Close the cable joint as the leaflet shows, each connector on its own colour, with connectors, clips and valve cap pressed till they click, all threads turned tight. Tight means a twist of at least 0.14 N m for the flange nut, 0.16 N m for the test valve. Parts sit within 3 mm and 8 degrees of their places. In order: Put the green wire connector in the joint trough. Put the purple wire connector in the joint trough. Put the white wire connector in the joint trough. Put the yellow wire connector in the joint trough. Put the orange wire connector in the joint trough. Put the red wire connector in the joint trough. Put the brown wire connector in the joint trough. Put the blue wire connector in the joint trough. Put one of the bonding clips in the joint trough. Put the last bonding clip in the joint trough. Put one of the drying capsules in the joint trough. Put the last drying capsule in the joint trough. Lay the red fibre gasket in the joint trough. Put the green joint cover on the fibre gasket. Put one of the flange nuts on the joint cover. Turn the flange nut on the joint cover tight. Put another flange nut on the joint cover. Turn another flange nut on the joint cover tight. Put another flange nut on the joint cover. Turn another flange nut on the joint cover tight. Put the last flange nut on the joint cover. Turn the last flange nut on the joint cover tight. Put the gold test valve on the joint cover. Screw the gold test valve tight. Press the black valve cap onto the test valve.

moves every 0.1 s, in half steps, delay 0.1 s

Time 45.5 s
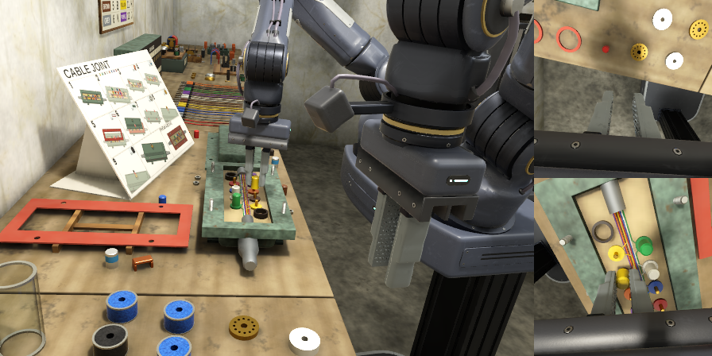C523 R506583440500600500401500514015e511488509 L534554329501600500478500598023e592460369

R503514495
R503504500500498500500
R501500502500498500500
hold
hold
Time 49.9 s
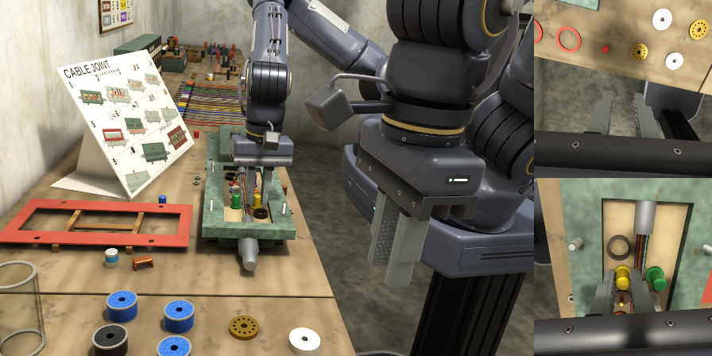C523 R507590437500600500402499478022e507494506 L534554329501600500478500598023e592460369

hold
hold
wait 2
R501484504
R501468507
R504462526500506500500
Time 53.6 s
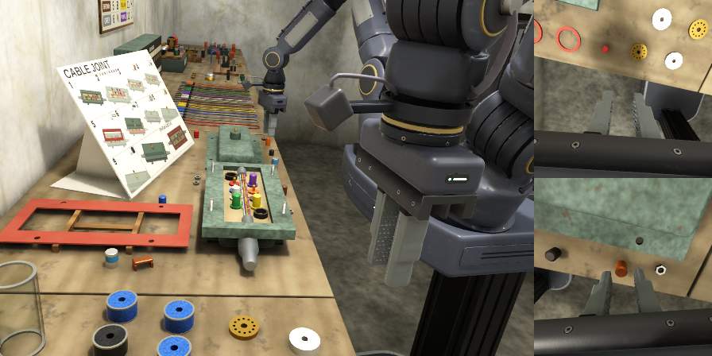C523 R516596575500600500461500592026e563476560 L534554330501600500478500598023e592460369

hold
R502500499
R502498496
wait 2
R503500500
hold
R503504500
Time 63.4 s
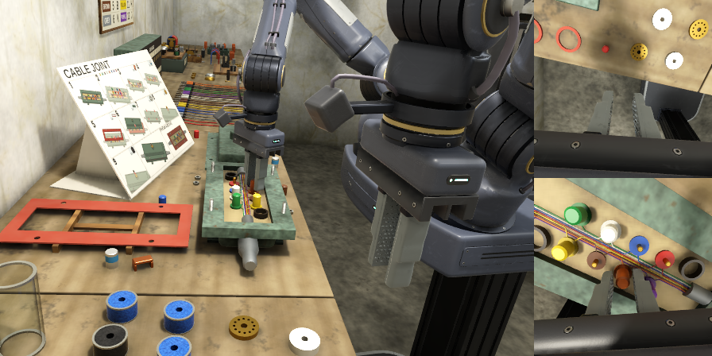C523 R505590455500600500439500579023e515484517 L534554329501600500478500598023e592460369

hold
R501482502
R501468504
R494462521500502500500
R485468544500506500503
R475478572500510500500
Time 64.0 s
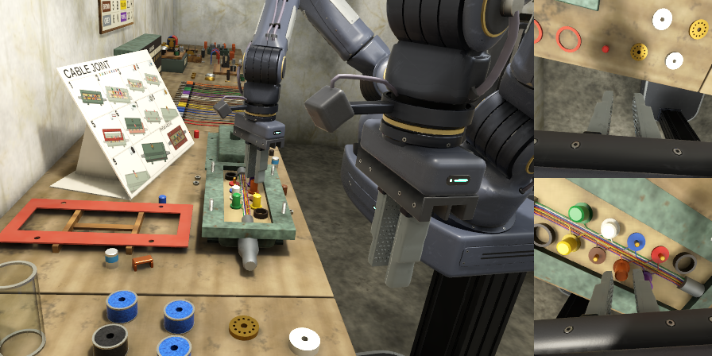C523 R505585456500600500439500579023e518481519 L534554329501600500478500598023e592460369

R467488594500512500500e538488563
R465494601500512500500e536494564
R463498605501512502500e537496558
R462502603501512502500
R462506606500512500500
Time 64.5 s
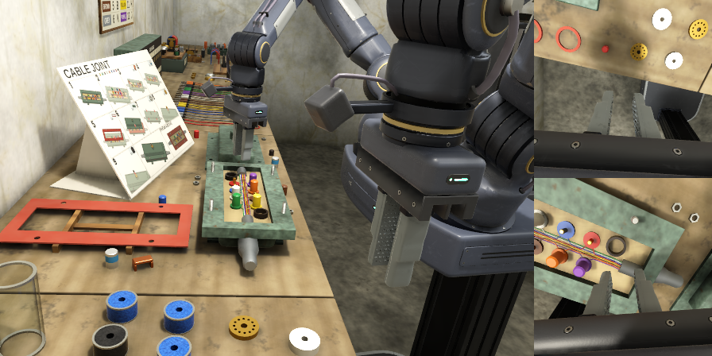C523 R496582479500600500447500585026e528478535 L534554329501600500478500598023e592460369

R462506606500512500500
R462508606500512500500
R462508603501514502500
R462508606501514502500e514516535
R462508603500512500500
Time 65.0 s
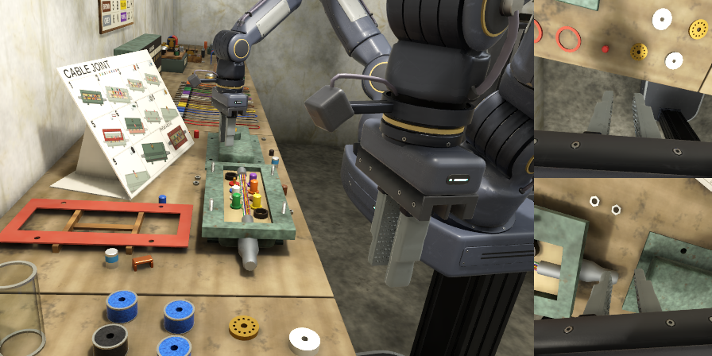C523 R485584507500600500457500590026e535478545 L534554329501600500478500598023e592460369

R464508602500512500500
R465508604503512500500
R465510601501512502500
R463510605500514500500
R462510606500514500500e493538532
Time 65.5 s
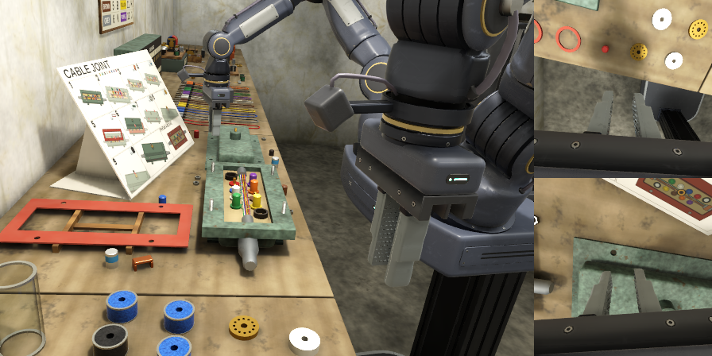C523 R475586534500600500468500595026e537483553 L534554329501600500478500598023e592460369

R462512601501512502500e489544530
R464514599501512502500
R464516599501512502500
R465518601501512502500
R467520591500512500500
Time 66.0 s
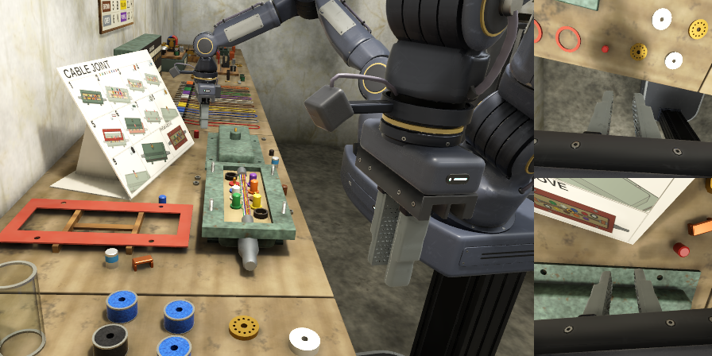C523 R465590561500600500479500598026e534495560 L534554330501600500478500598023e592460369

R473520576500510500500
R482520552503506500500
R492518531
R496510514501502502500
hold
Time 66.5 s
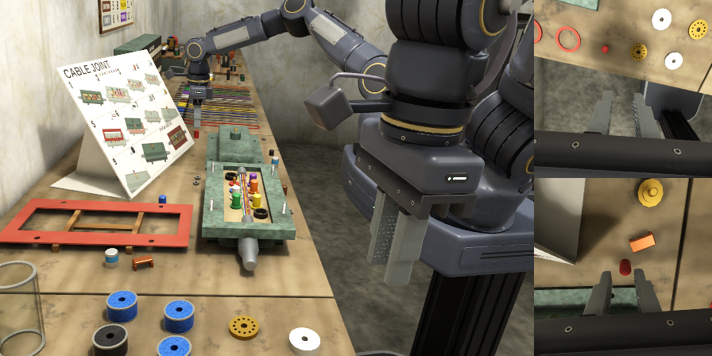C523 R459596578501600500486500599026e529506563 L534554330501600500478500598023e592460369

hold
hold
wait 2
R502496496
hold
hold
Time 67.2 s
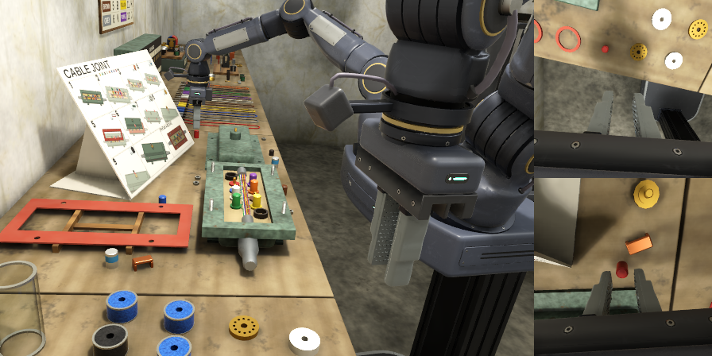C523 R458596579500600500487500599026e529507563 L534554330501600500478500598023e592460369

hold
R504508499
R506518500
R506526500
R503528500
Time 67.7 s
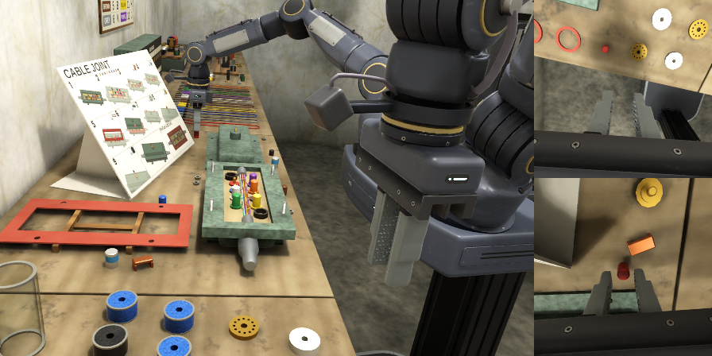C523 R459599579500600500487500599026e529507563 L534554330501600500478500598023e592460369

R502524499e497520505
R502514499
R502506499
hold
hold
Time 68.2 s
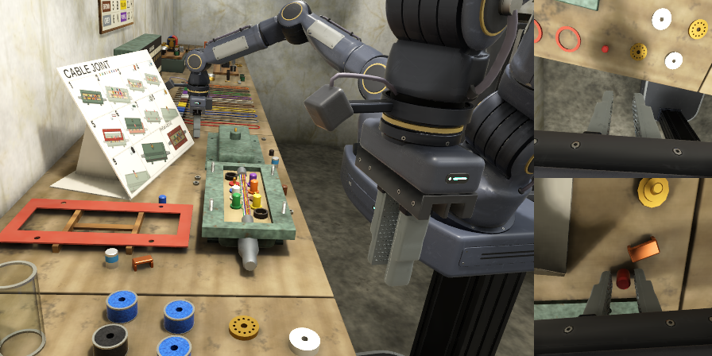C523 R458603579500600500487500599026e528511564 L534554330501600500478500598023e592460369

R503498500500500500481
hold
hold
hold
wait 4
R503484495500498500500
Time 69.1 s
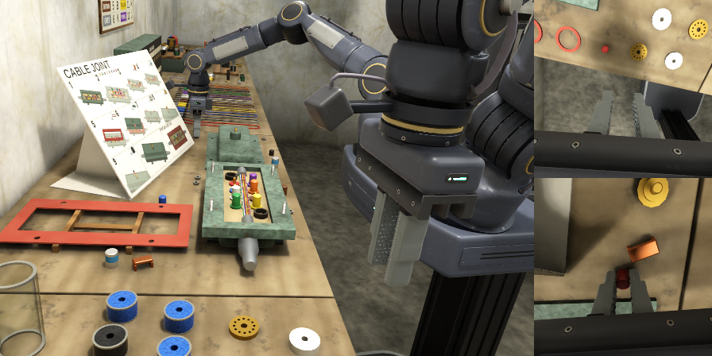C523 R459603579500600500487500599014e528511564 L534554330501600500478500598023e592460369

R505468488500496500500
R511460464500490500500
R520462438500482500500
R529464414500474500500
R532468405500470500500e521448485
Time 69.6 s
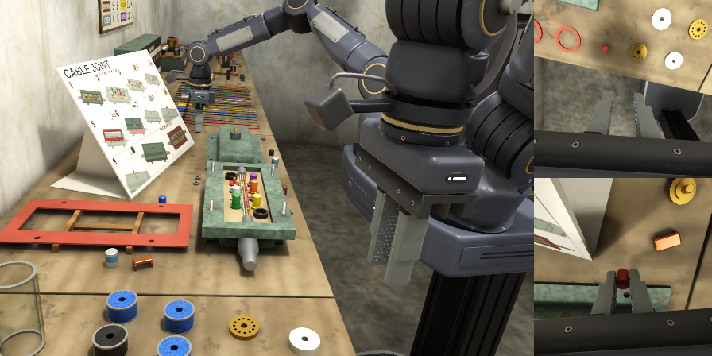C523 R461596569500600500477500597014e530503563 L534554330501600500478500598023e592460369

R532472396500470500500e517454483
R532474396500470500500
R534476395499468498500
R535480396499468498500
R534482395497468500500
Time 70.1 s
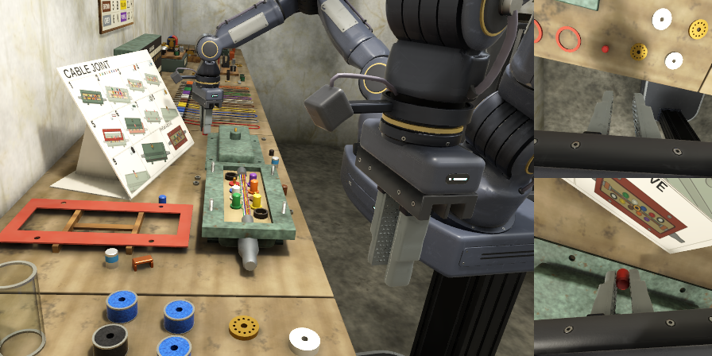C523 R470589542500600501450500587014e535490557 L534554330501600500478500598023e592460369

R532482396498468501500e499478480
R533482398500468500500e495482478
R535484396500470500500e489486475
R534484395499470498500
R532484396499468498500
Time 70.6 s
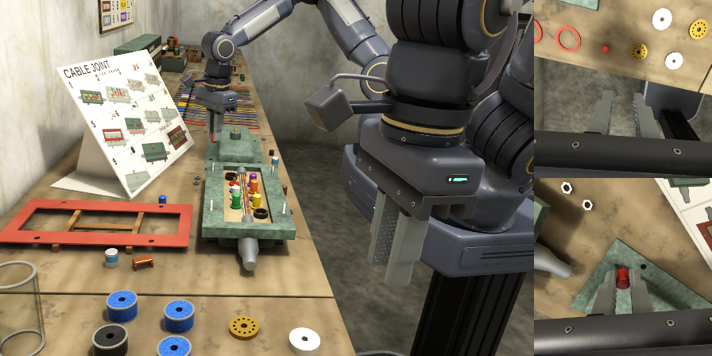C523 R478585515500600501428499569014e534484551 L534554330501600500478500598023e592460369

R535486394500468500500
R535488396500468500500
R533488398500468500500
R534490395499468498500e463510463
R535494394499468498500e458516460
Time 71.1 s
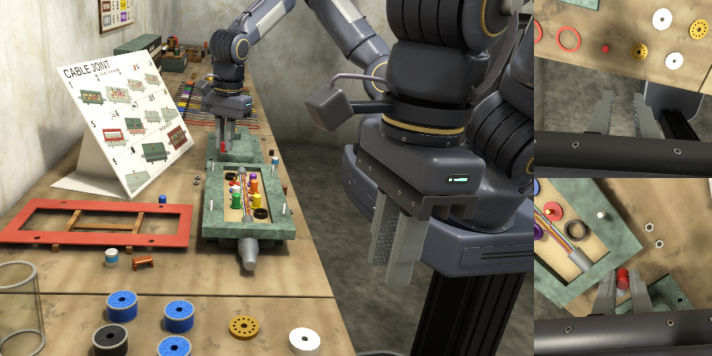C523 R487582487500600501411499545014e528482541 L534554329501600500478500598023e592460369

R533498398498468501500e457516453
R528504413498474501500
R522512434500480500500
R515520459500486500500
R507522481
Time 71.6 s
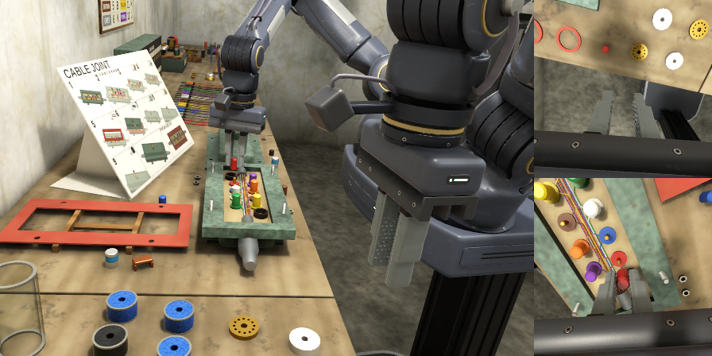C523 R494583464500600501403500522014e518486529 L534554329501600500478500598023e592460369

R503514495
hold
R501500502
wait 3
R501500504
hold
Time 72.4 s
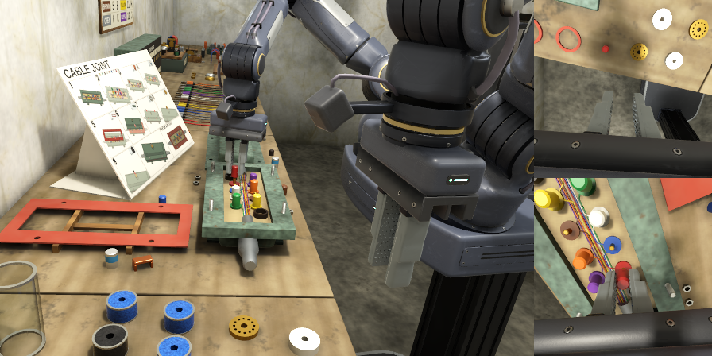C523 R494586463500600500402500521014e515487527 L534554329501600500478500598023e592460369

hold
hold
R501502502
R503504503499498498500
R503506503499488498500
R501504502500478500500
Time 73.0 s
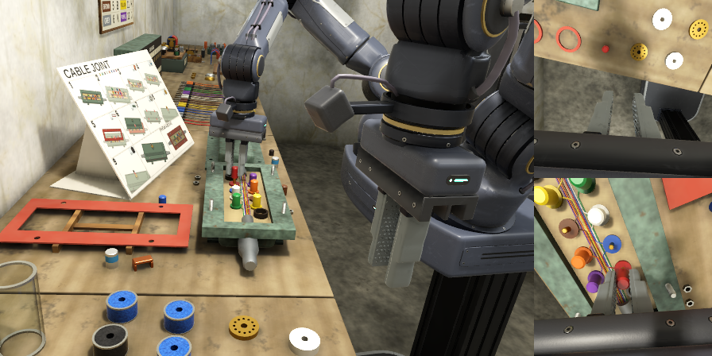C523 R494587463501600500402500520014e515488527 L534554329501600500478500598023e592460369

R502502499500470500500
R501502502500468500500
R501502502498466501500
R501502502498468501500e494514508
R503500500500480500500
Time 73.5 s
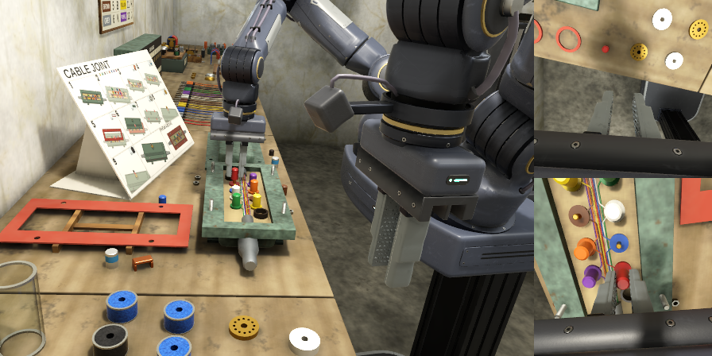C523 R494588463500600500400500492014e514490528 L534554329501600500478500598023e592460369

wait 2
R501500502
hold
R501508502
R501518502
R501522502
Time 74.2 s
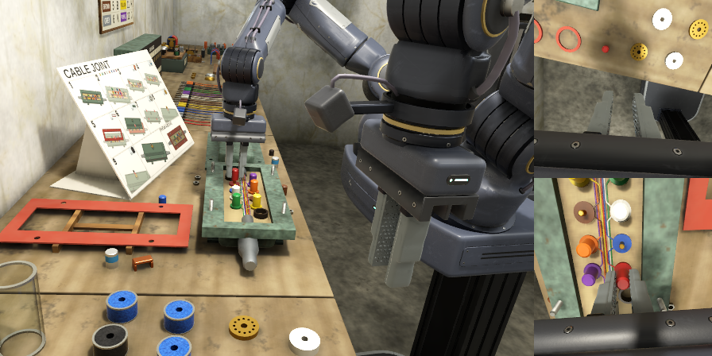C523 R494589463500600500401500487014e513491529 L535554329501600500478500598023e592460369

R503524503
R501526502
R503528503
R503530503
R503528503
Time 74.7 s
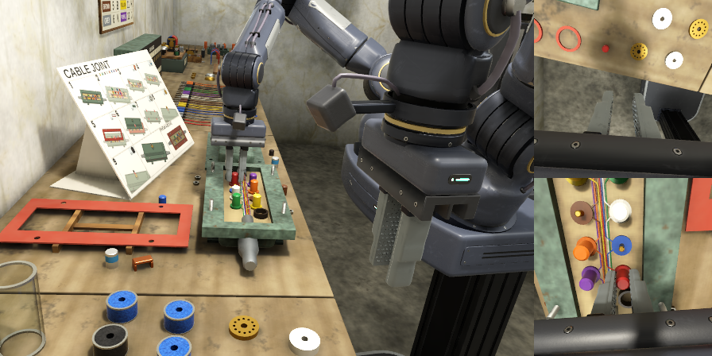C523 R494591463500600500401500487014e512492528 L535554329500600500478500598023e592460369

R503518503
R503508503
R503500503
R503496503
R501494502
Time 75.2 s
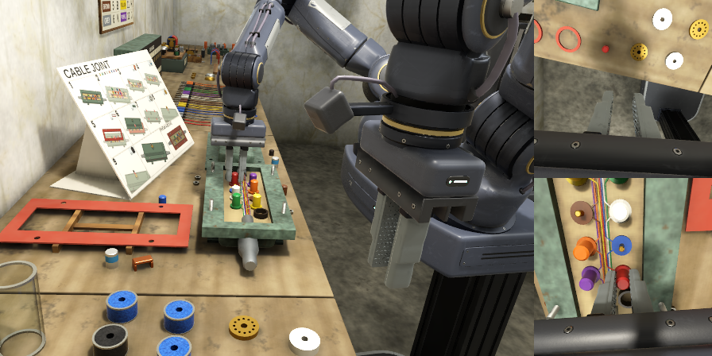C523 R494591463500600500401500487014e513492528 L534554329501600500478500598023e592460369

hold
hold
hold
R501494502500500500510
R501494502500500500508
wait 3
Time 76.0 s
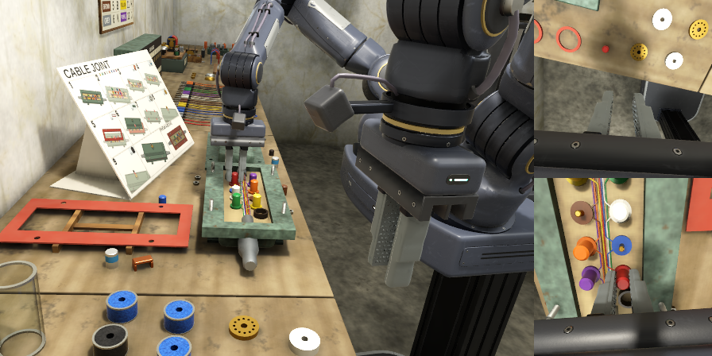C523 R494590463501600500401501487019e513492528 L534554329501600500478500598023e592460369

hold
hold
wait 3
R504500502
hold
R503500500
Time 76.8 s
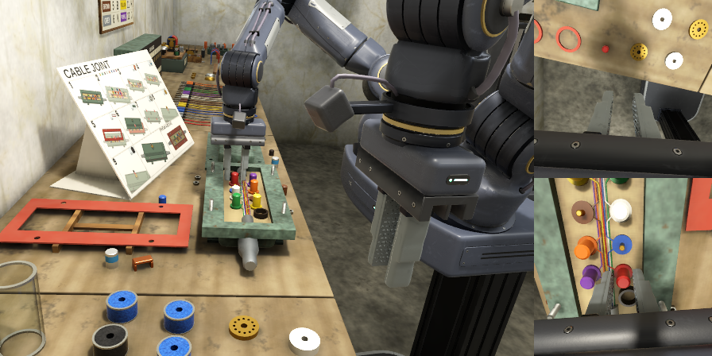C523 R494590463501600500401501487022e513492528 L534554329501600500478500598023e592460369

hold
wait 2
R501484502
R504468502500502500503
R512462508500514503500e520478512
R523466515500528500500
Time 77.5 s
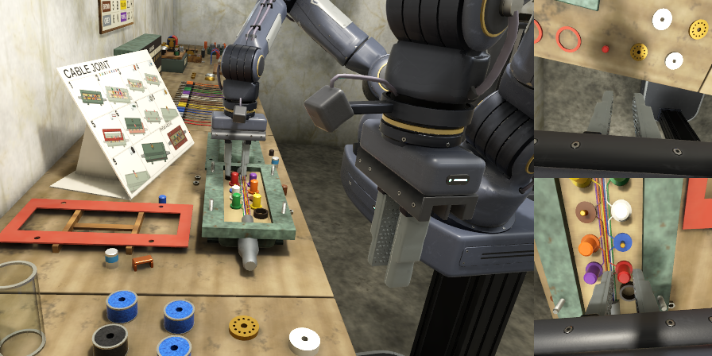C523 R495586463500600500401500488022e514490529 L534554329501600500478500598023e592460369

R536476524500546500500
R546484529500562500500
R556490534500572500500
R555494537500574500500
R555496537500574500500
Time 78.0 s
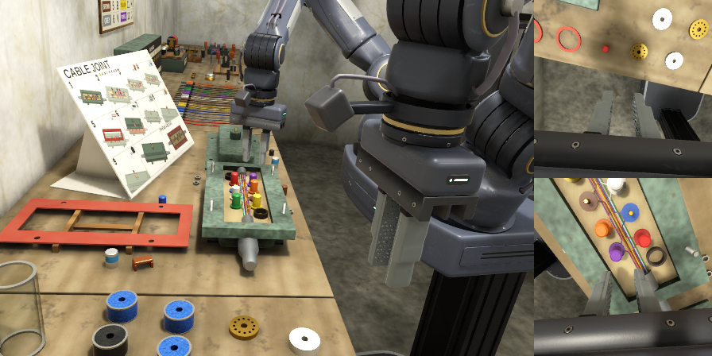C523 R506581470500600500407500537025e524480532 L534554329501600500478500598023e592460369

R556498534500576500500e546466508
R554502533500572500500
R553508534499572498500
R547516531499562498500
R539524524502552499500
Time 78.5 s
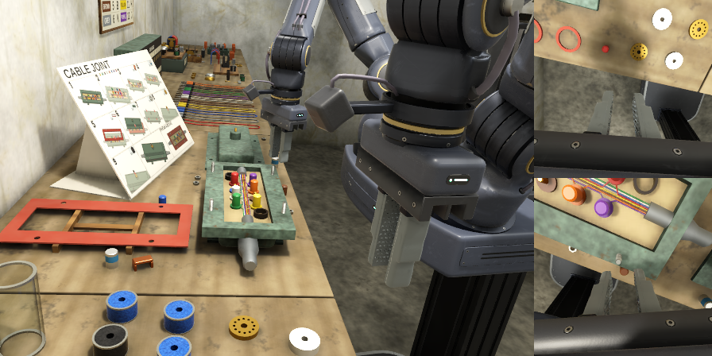C523 R519582479500600500450500587025e537470533 L534554329501600500478500598023e592460369

R524528516502532499500
R512526508500516500500
R507516505500506500500
hold
hold
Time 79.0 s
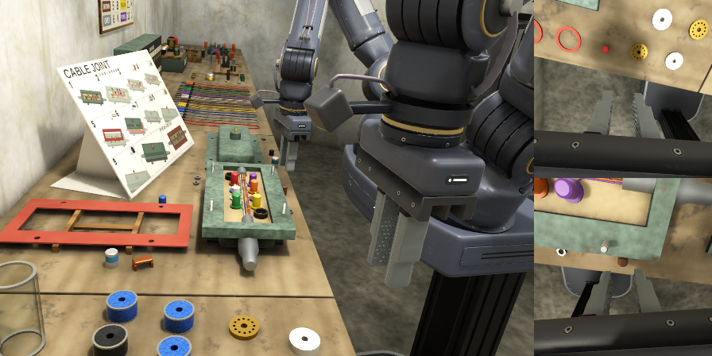C523 R524588482500600500469500595025e536470531 L534554329501600500478500598023e592460369

hold
R500512500
R500528500
R503540500
R503544500
R503546500e456532488
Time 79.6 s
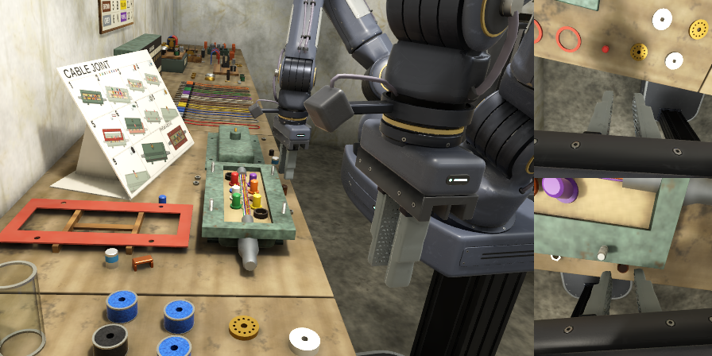C523 R524594482500600500469500595025e531473529 L534554329501600500478500598023e592460369

R501542502
R501532502
R501522502
R501510502
hold
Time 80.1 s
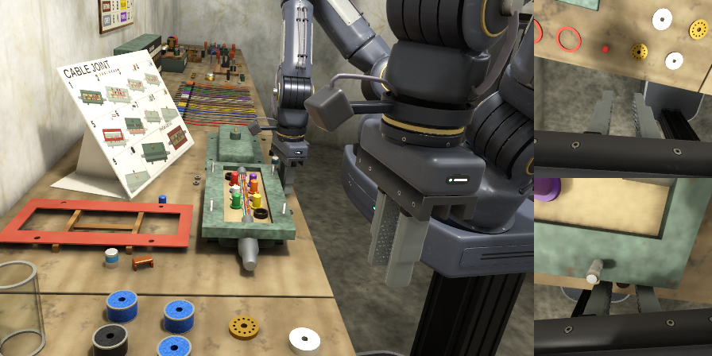C523 R524603482500600500469500595025e522480526 L534554329501600500478500598023e592460369

hold
R501498502498500501481
hold
hold
hold
hold
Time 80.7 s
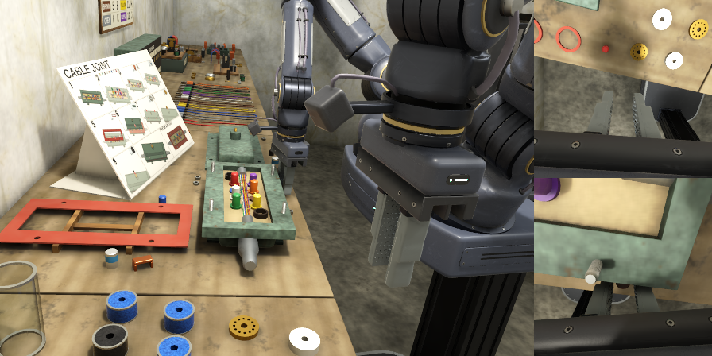C523 R524603482500600500469500595016e522480526 L534554329501600500478500598023e592460369

hold
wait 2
R501484502
R501466502
R503442500
R502422499
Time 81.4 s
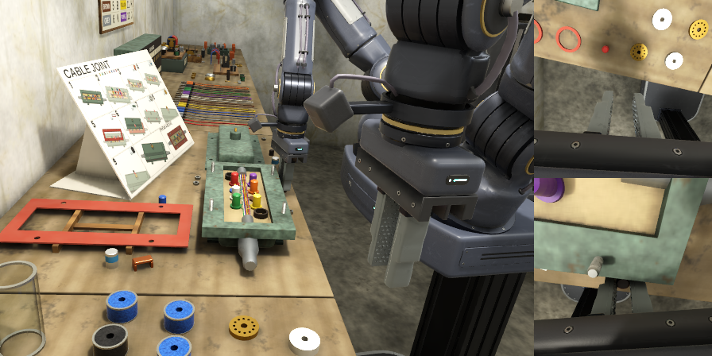C523 R523600482500600500469500595014e525477527 L534554329501600500478500598023e592460369

R497418490
R489424478
R477442454
R468464435e466512479
R461482418
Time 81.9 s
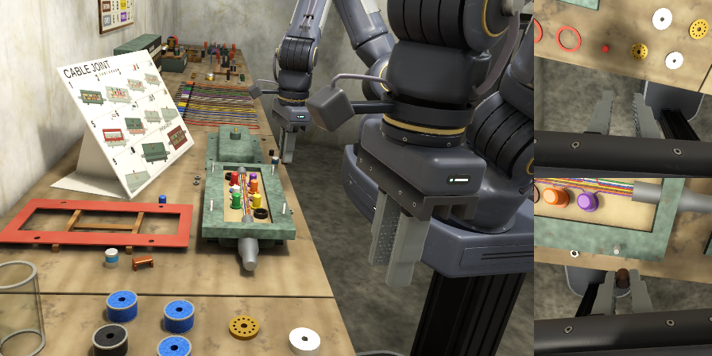C523 R521581477499600500469500595014e539468530 L535554329501600500478500598023e592460369

R456494411
R456502409
R458508414
R464516428
R473524444
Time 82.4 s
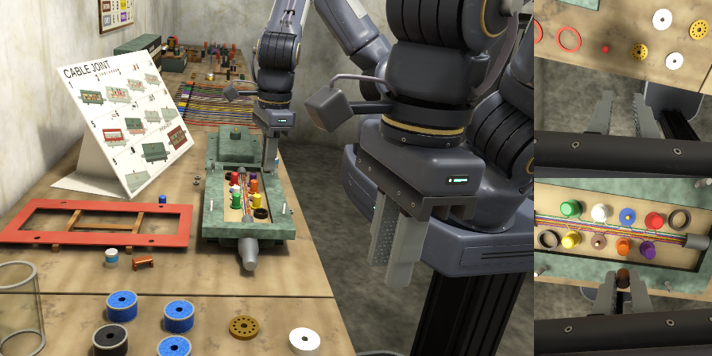C523 R510580454500600500469500595014e523476517 L534554329501600500478500598023e592460369

R487526469
R495526488
R500516500
R501506502500500500500
hold
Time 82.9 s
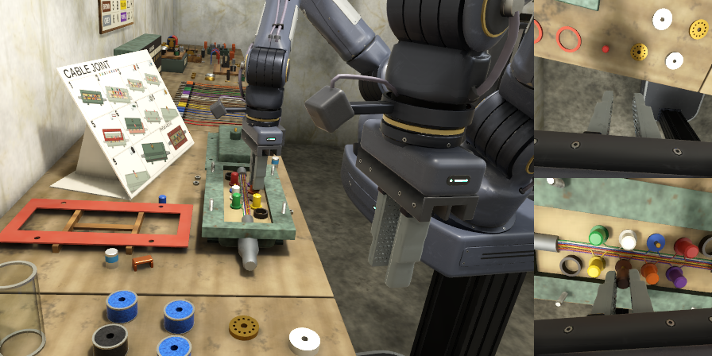C523 R506586446500600500469500595014e516481509 L534554329501600500478500598023e592460369

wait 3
R500498503
hold
R500498503
hold
hold
R501502502
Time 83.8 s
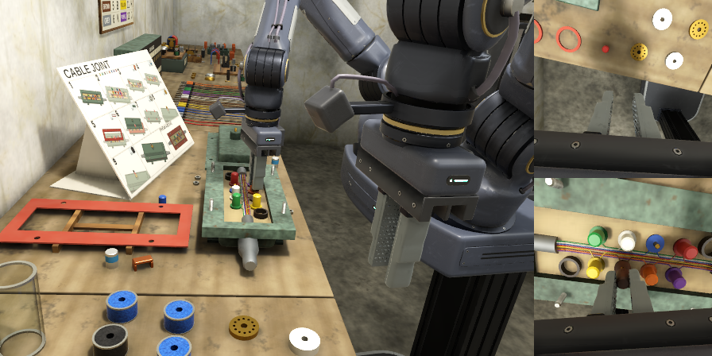C523 R506586446500600500469500595014e516481509 L534554329501600500478500598023e592460369

R501506502500498500500
R503506500500488500500e491512502
R503504500500478500500
R503504503500472500500
R501502502498468501500
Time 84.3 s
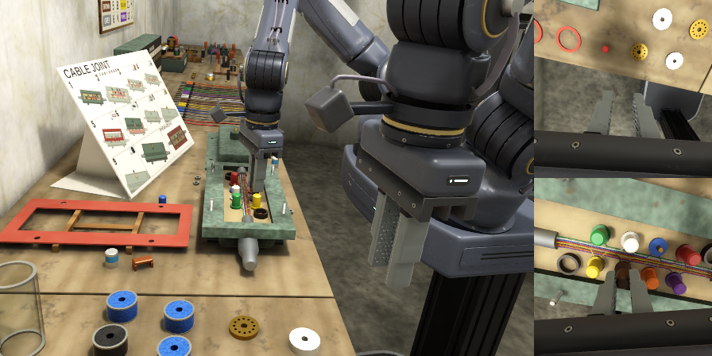C523 R506587446500600500459500591014e515483509 L534554329501600500478500598023e592460369

R501504502498466501500
R501502502500468500500
R501500502500480500500
hold
hold
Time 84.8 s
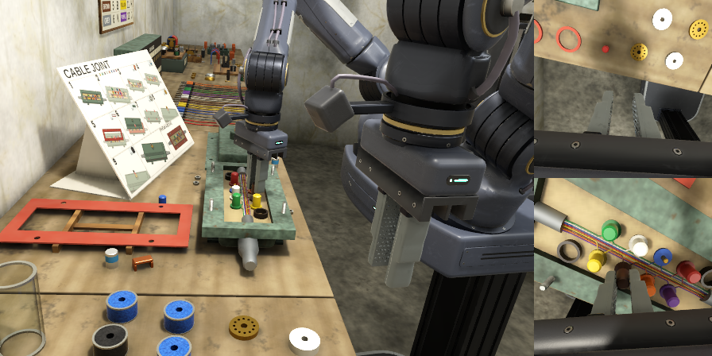C523 R506588446500600500439500579014e514484510 L534554329501600500478500598023e592460369

R501508502
R501518502
R501522502
R501524502
R501530502
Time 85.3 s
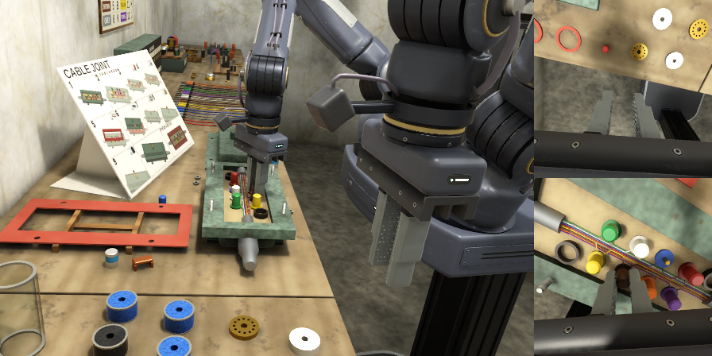C523 R506590446500600500439500579014e513485509 L535554329500600500478500598023e592460369

R501528502
R501530502
R501528502
R501518502e490516501
R501506502
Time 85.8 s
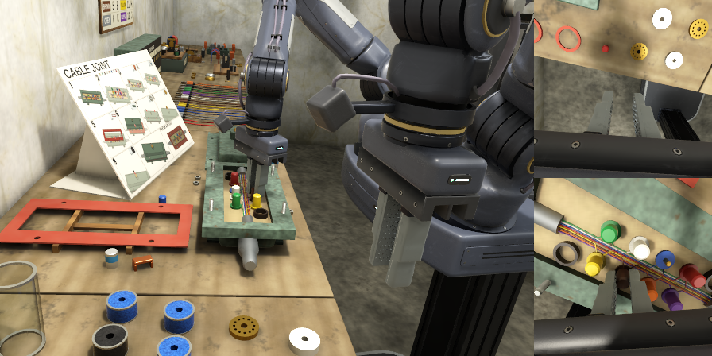C523 R506590446499600500439500579014e513485509 L535554329500600500478500598023e592460369

R501500502
R501494502
hold
hold
hold
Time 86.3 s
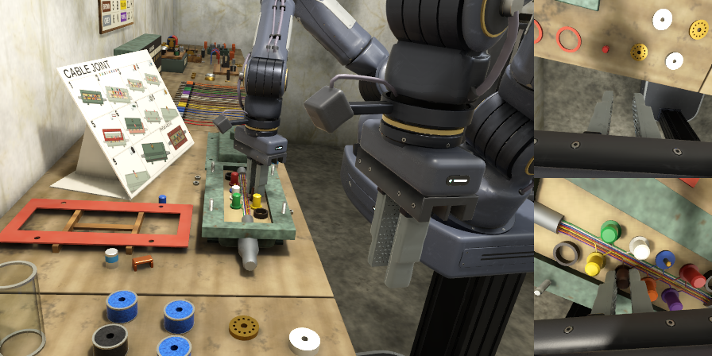C523 R506590446500600500439500579014e513486510 L534554329501600500478500598023e592460369

hold
R501494502500500500510
R501494502500500500509
hold
hold
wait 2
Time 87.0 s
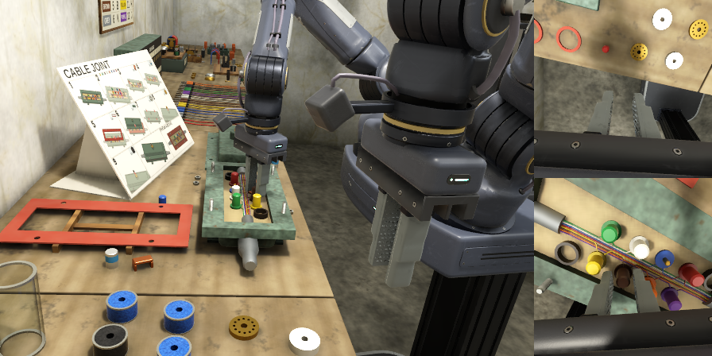C523 R506589446500600500439500579023e513486510 L535554329501600500478500598023e592460369

hold
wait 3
R501484502
R498468501500498500503
R485464505500492500500
R470472508500484500500
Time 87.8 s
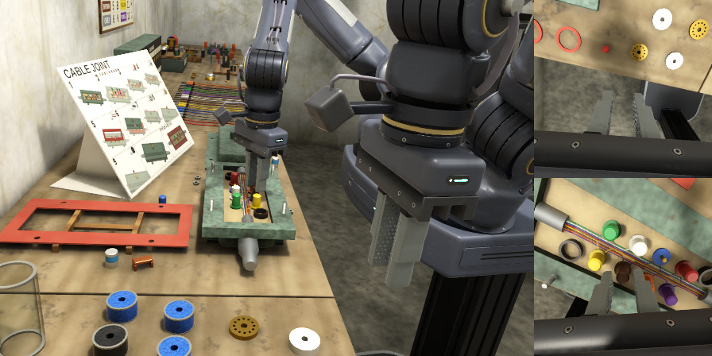C523 R505586446500600500438500578023e514484511 L534554329501600500478500598023e592460369

R451484510500474500500
R438492514500466500500
R429502516500462500500
R428506514498462501500
R428510514498462501500e475540511
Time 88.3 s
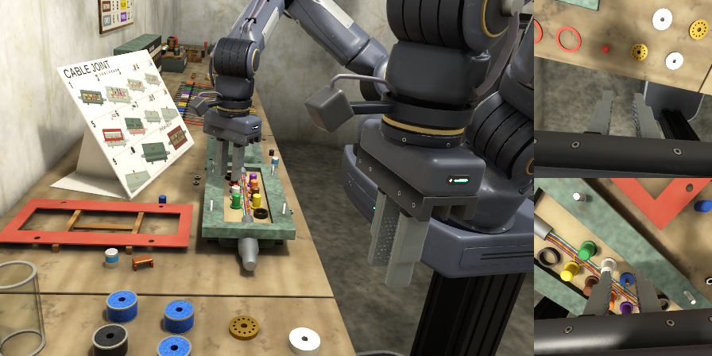C523 R490583449500600500419500559026e512488515 L534554329501600500478500598023e592460369

R429512516501462502500e474544509
R428516514501462502500
R429516513498462501500
R428520514498462501500
R431524514500464500500
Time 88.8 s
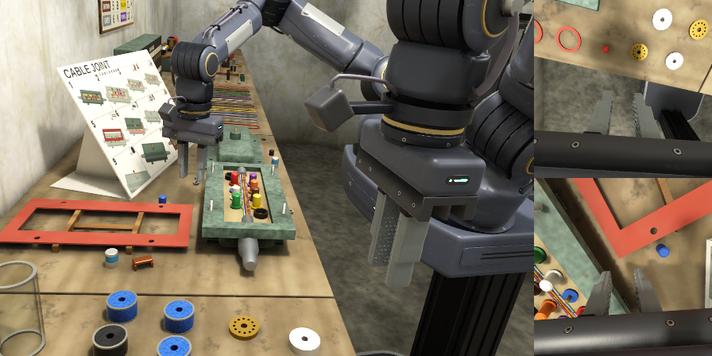C523 R471587452500600499404500528026e506498517 L534554329501600500478500598023e592460369

R441528511501468502500
R451530510501474502500
R468530509498482501500
R485526505498490501500
R494514502
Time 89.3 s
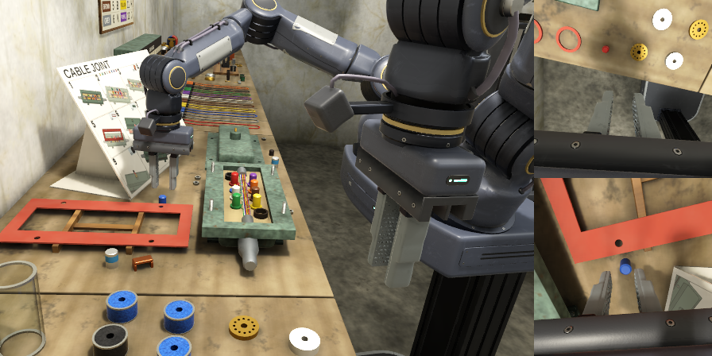C523 R458595455501600500400501505026e501509514 L534554329501600500478500598023e592460369

hold
hold
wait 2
R503508500
R503518500
R504526502
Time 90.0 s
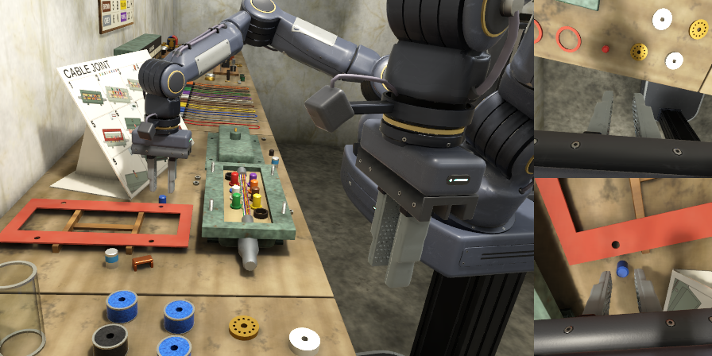C523 R457597454500600500400500504026e501510514 L534554329501600500478500598023e592460369

R503526503e494522502
R503524503
R501516502
hold
hold
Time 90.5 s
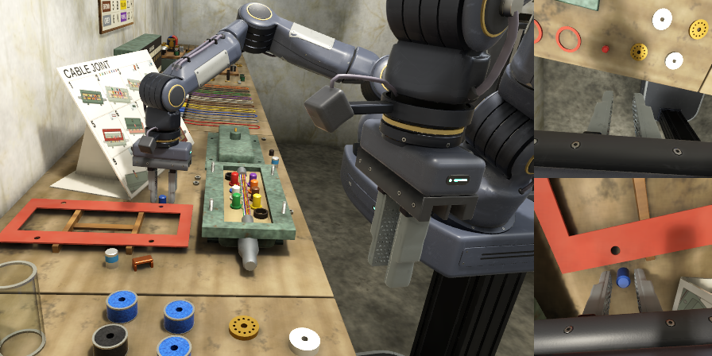C523 R457603455500600500400500504026e499514514 L534554329501600500478500598023e592460369

R503498500500500500481
hold
R501500502
hold
hold
hold
